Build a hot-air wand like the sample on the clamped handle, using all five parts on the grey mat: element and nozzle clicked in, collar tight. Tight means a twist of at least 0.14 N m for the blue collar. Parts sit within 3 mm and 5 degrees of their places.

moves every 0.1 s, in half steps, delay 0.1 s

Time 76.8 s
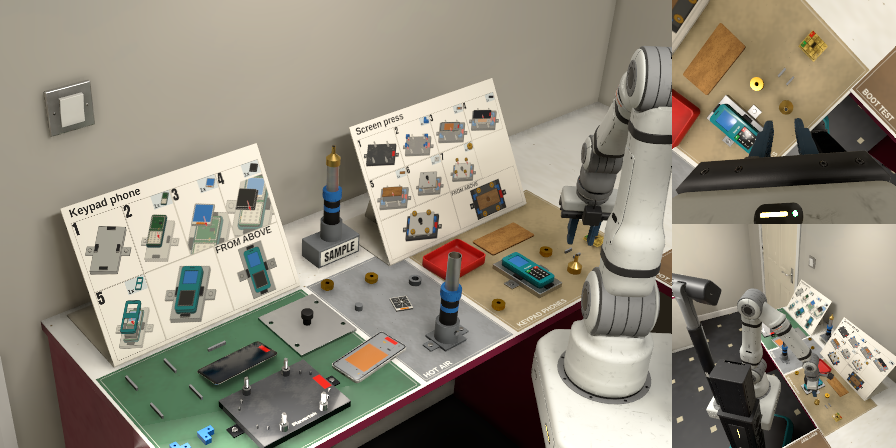C533 R632786684500598521600501494030e628660609

R499508502
R500504500502500501500
hold
hold
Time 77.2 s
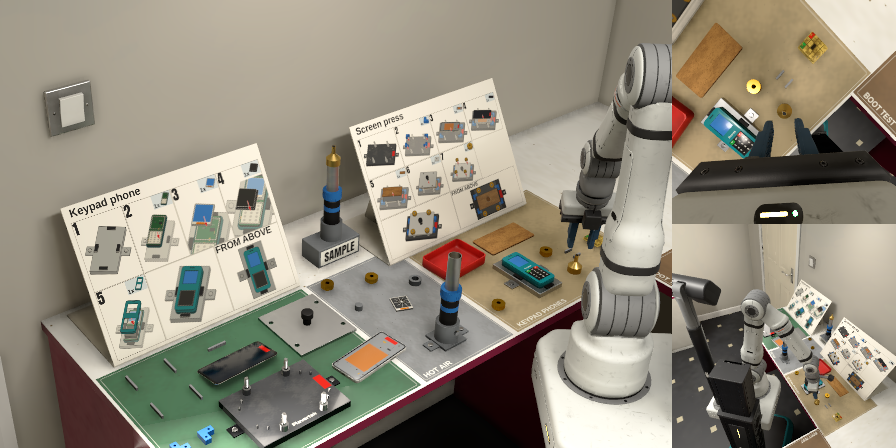C533 R632787684501598522600500495030e628660610

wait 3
R500502500
hold
R500502500
hold
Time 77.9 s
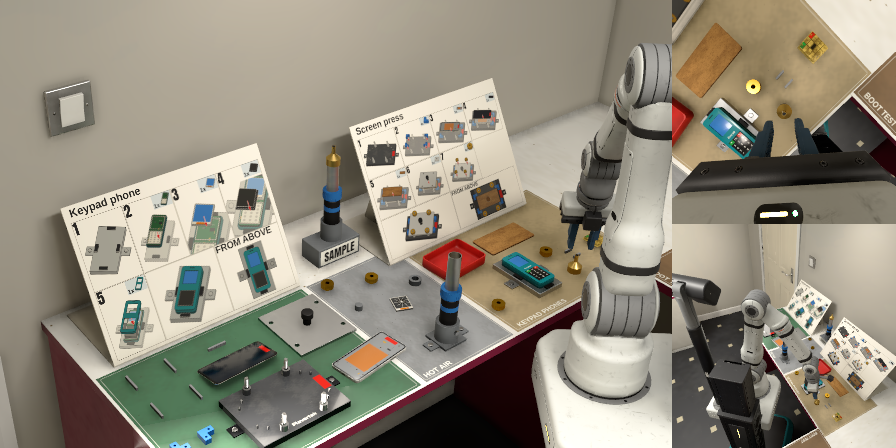C533 R632788684501597522600500495030e628660611

hold
R501512504
R501524509
R500538513
R500544513
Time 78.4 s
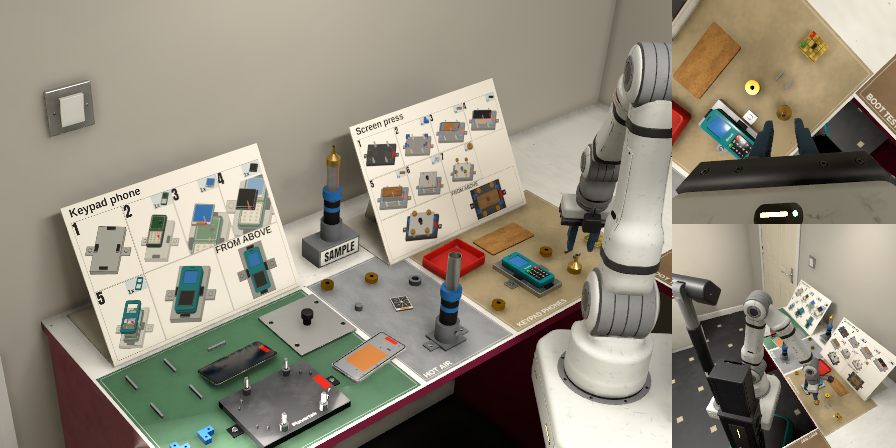C533 R632791686501597522600500495030e628661616

R500542511
R501532509
R501518504
hold
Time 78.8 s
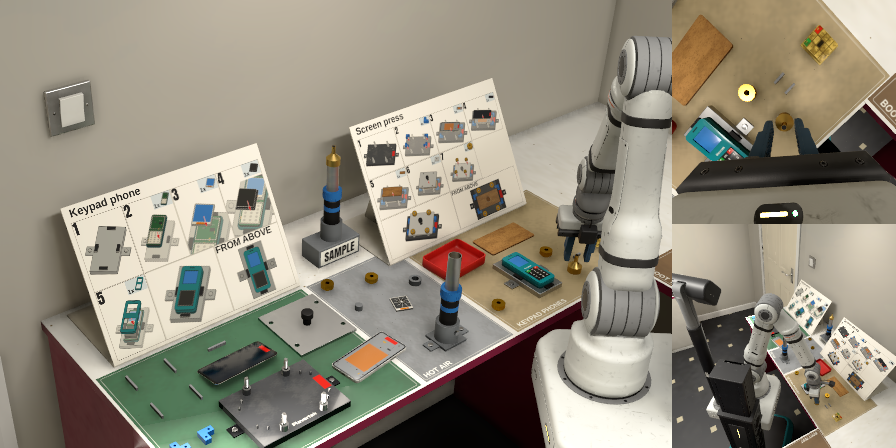C533 R632799688501597522600500495030e629663625

hold
R500498500500500500470
hold
hold
hold
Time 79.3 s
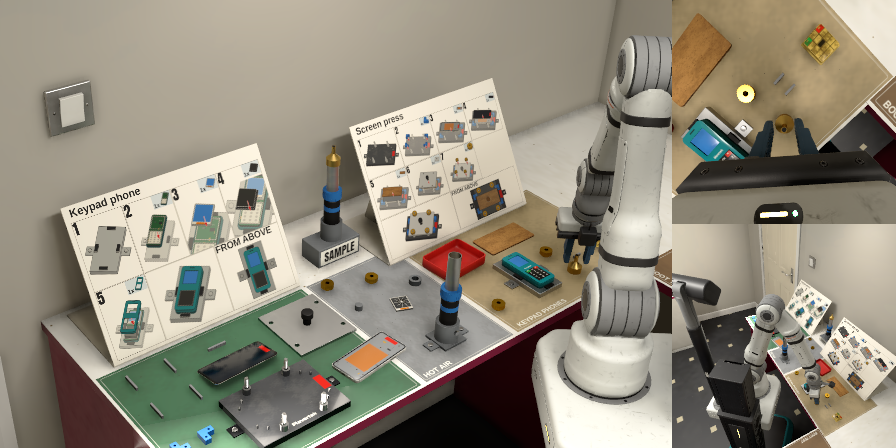C533 R632799688501597522600500495024e629663625

hold
hold
hold
hold
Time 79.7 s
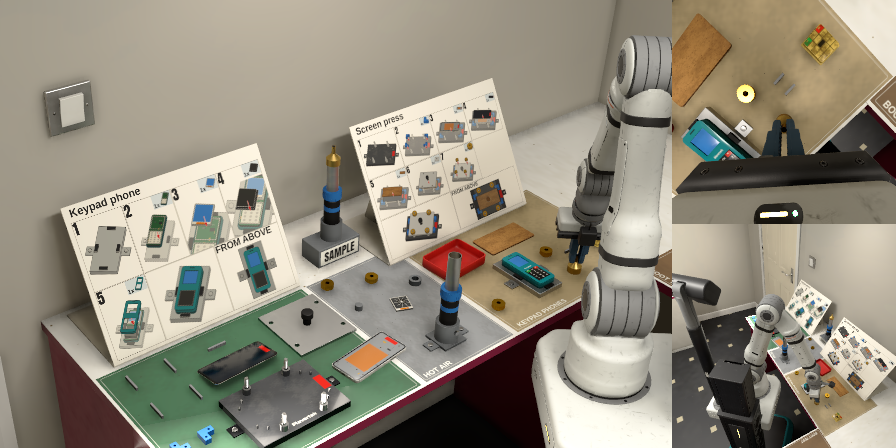C533 R632799688501597522600500495007e629663625

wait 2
R500486500
R500466500500498500500
R498434499498488499500
R494408498496478499500
R475398491497470497500
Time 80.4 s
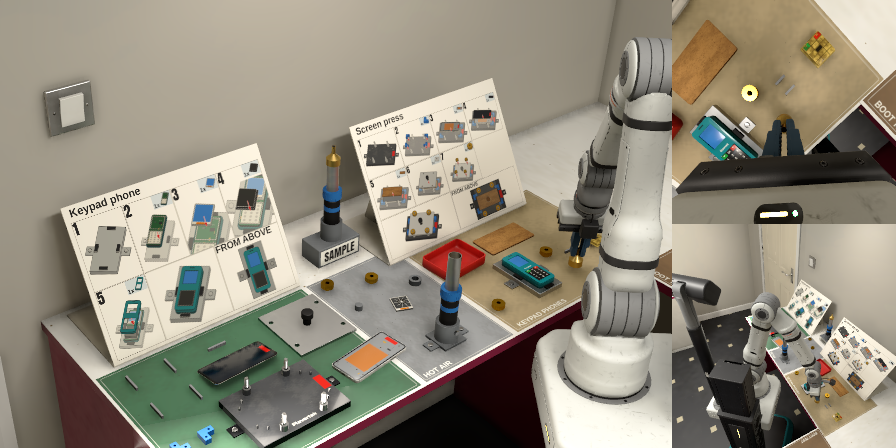C533 R632790688500598522600500500007e628660613

R452402481497466497500
R427414472496466499500
R413422469494466498500
R406432467494464498500
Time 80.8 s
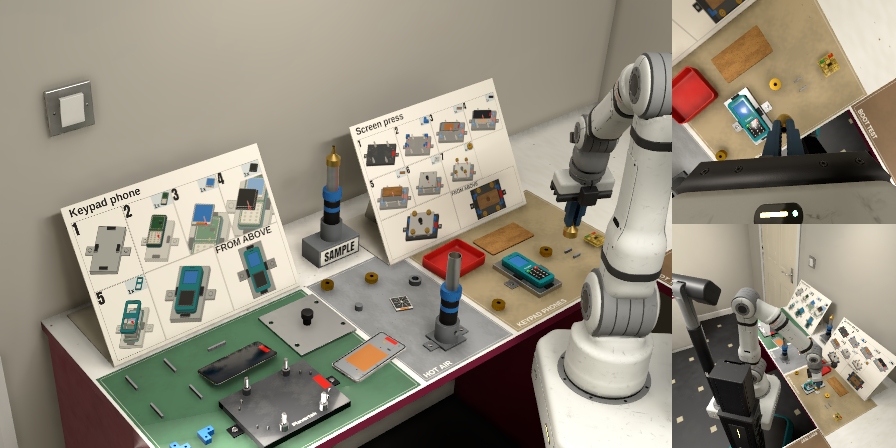C533 R621771683498598519597498522007e628659595

R402438465494464498500
R401444461496466501500
R400446458496466501500
R403448451494464500500
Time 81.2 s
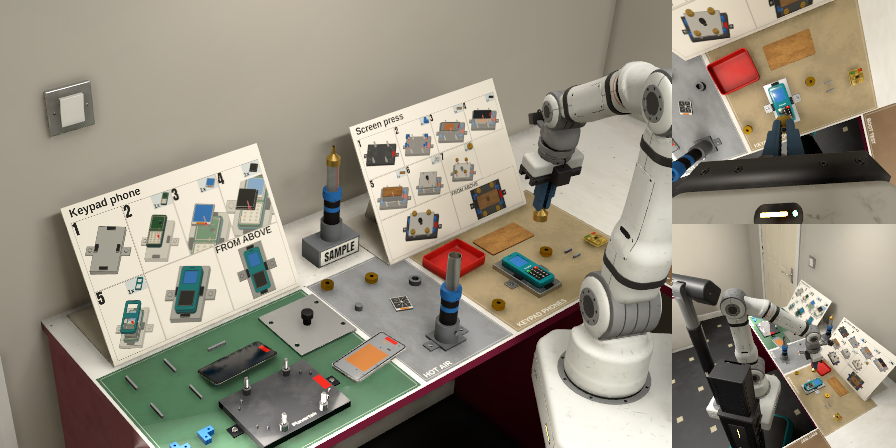C533 R602758676495599516589497545007e632660587

R404452443494464498500
R409458434494466498500
R411466426494466498500
R417474418494466500500
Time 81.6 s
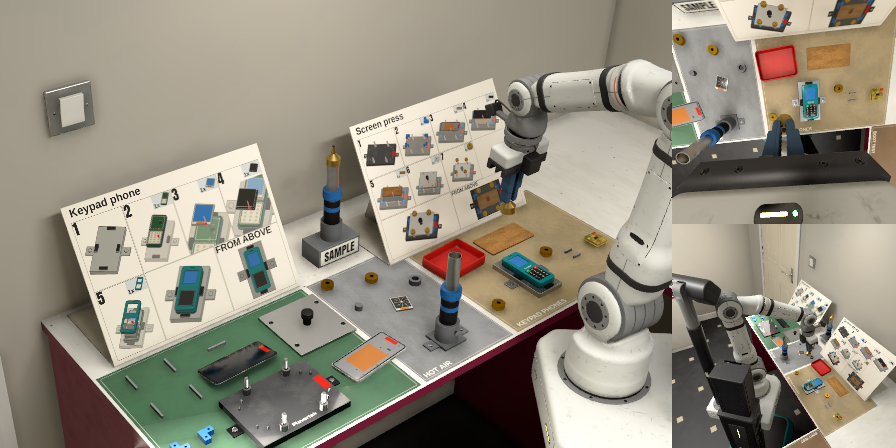C533 R585750666494599512577497563007e636661585

R419482410494464500500
R426486402494464498500
R431492401494466498500
R437496403494468498500
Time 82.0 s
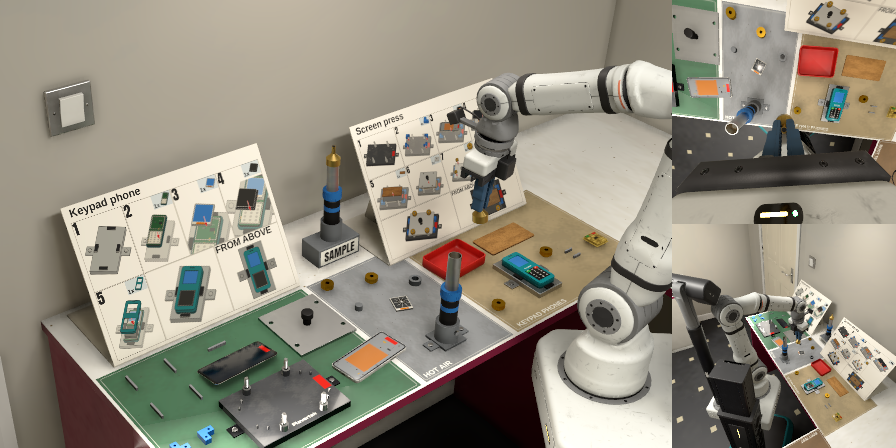C533 R568745645494600507557498582007e643661588

R442500412496470501500
R458508434496476501500
R472516458496484501500
R487516483496492499500
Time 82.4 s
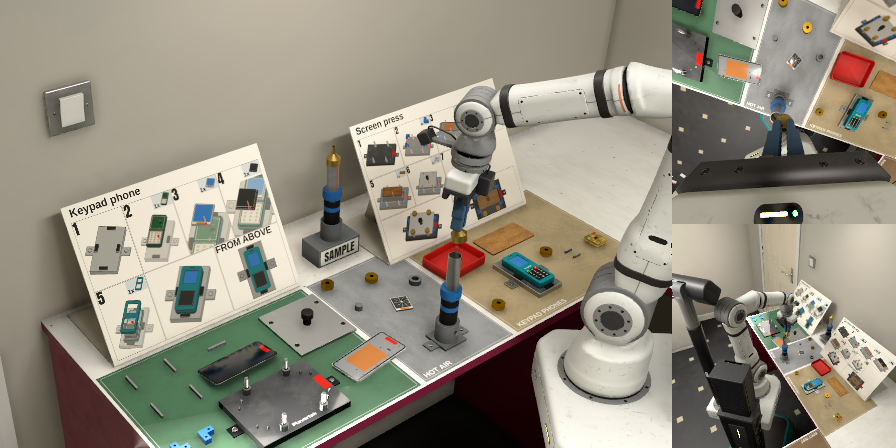C533 R558745630494600504542499591007e644661591

R494512494498496499500
hold
R500502500
hold
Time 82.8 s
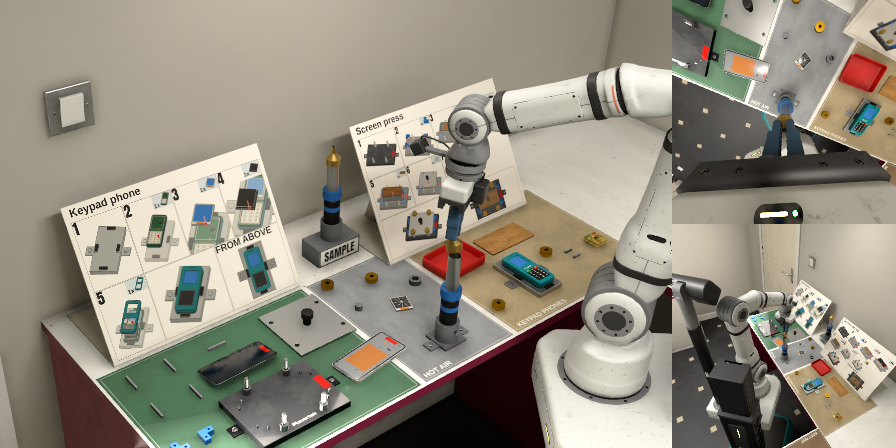C533 R557747628494600502539500592007e642661593

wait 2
R502510501
R503520503
R501520503
R499512502
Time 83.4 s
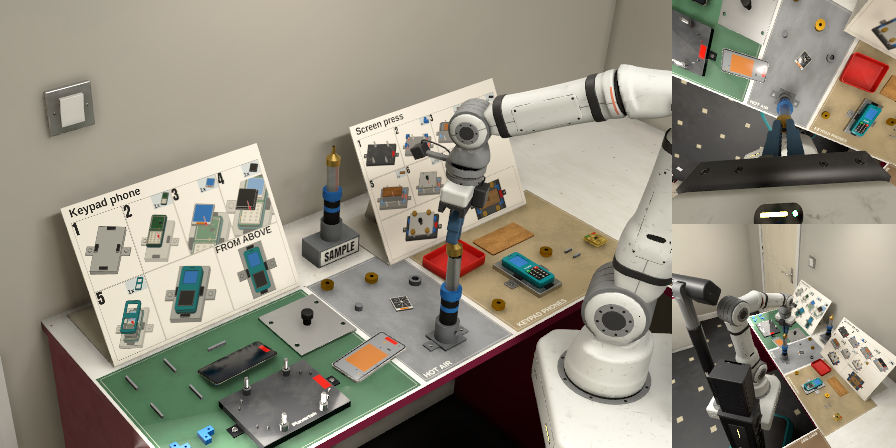C533 R557750629494600502539500592007e641660593

R503506499
R505502498
R505502498502500505500
R505504498506500513500
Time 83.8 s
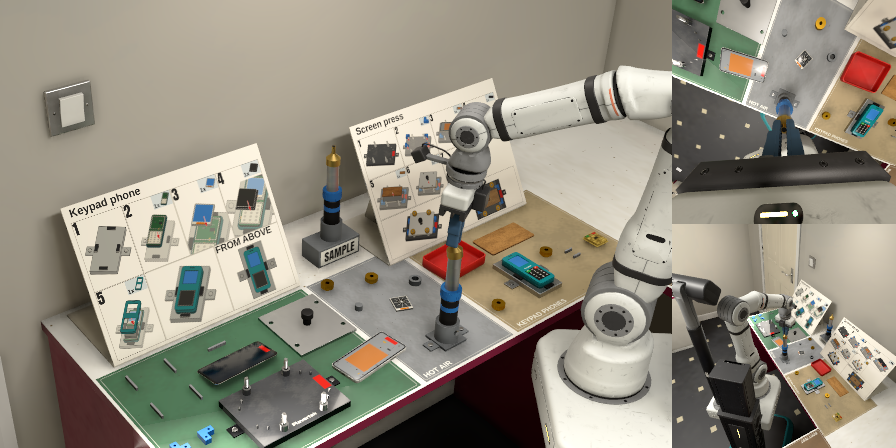C533 R558751628493600503539500592007e642661592

R504504499508500520500
R504506499509500522500
R503514499507500515500
R503520499
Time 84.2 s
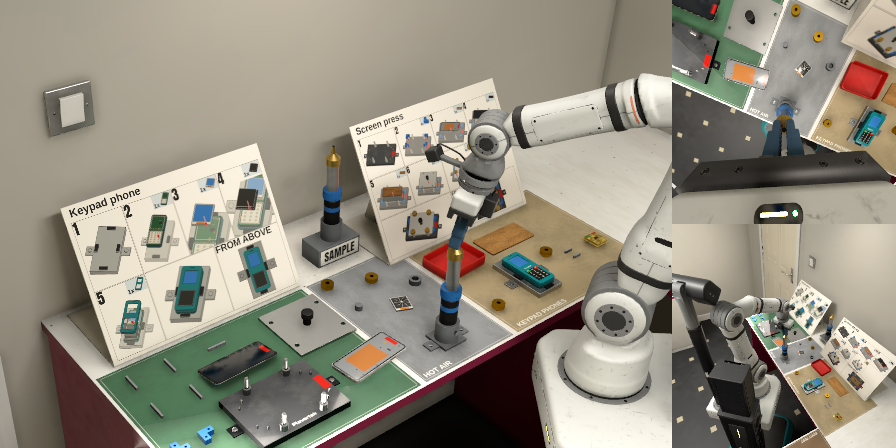C533 R558752628479598508539500592007e650662589

R500524500
R500526500
R500522500
R500520500
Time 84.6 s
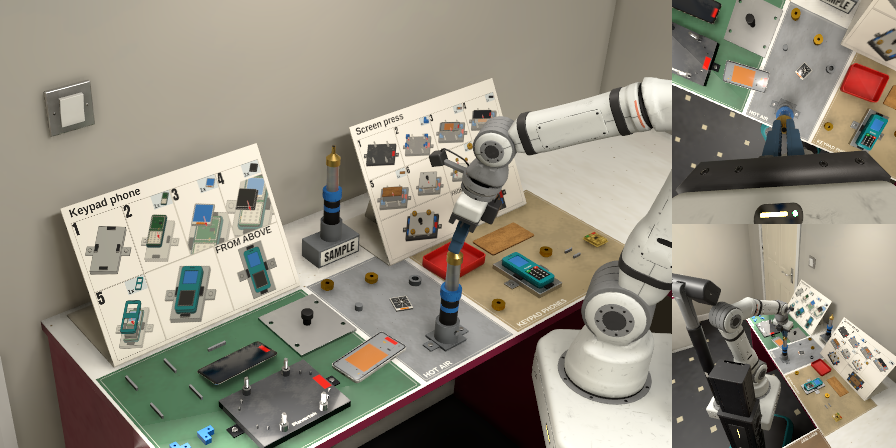C533 R558754628478597509539500592007e650662589

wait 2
R500508500
R500498500
R500496500
hold
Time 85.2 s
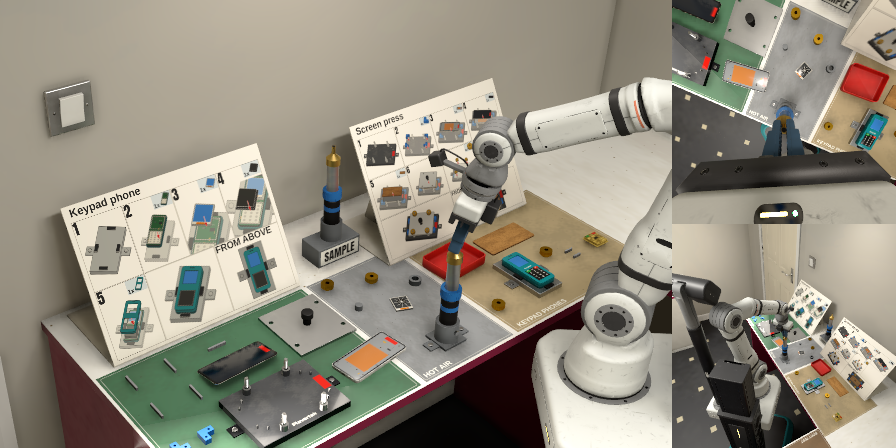C533 R558754628479597509539500592007e650663589

hold
R502496501500500500516
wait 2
R500496500
hold
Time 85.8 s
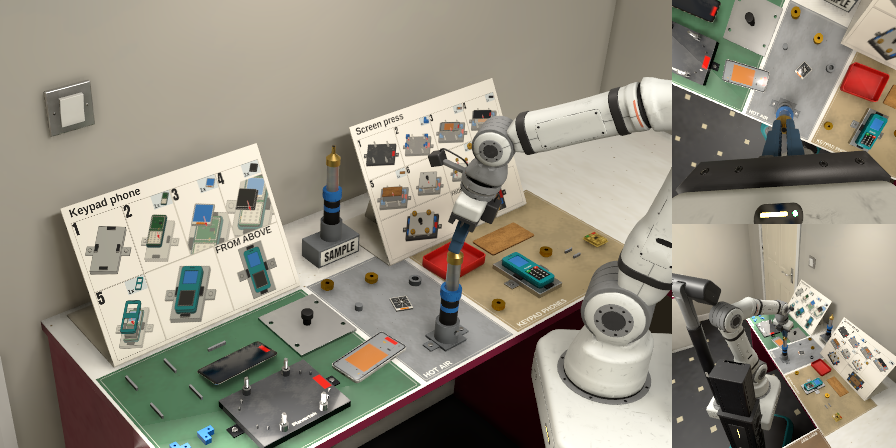C533 R558754628479597509539500592007e650662589

hold
hold
hold
R502496501500500500540
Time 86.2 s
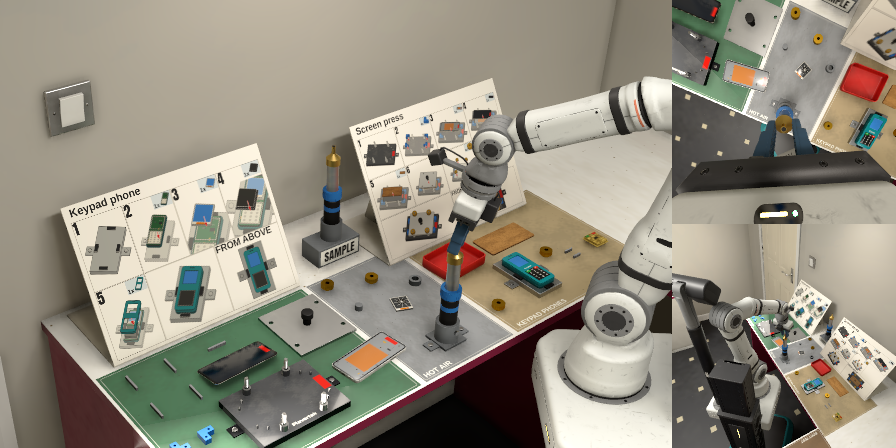C533 R558753628479597509539500592023e650662589

R503486499500500500540
R508466496500500500540
R510444495500500500540
R515428495500500500540
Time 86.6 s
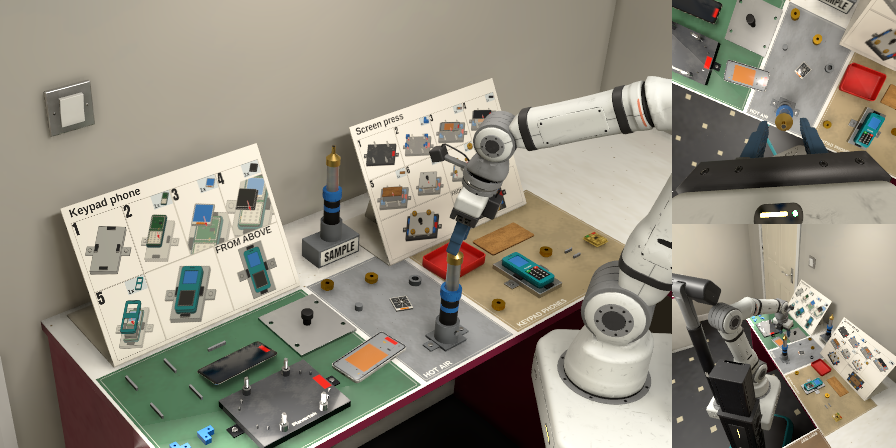C533 R559750628479597509539500592049e652663588

R515424493500500500540
R515434495500500500540
R510454495500500500533
R505476498
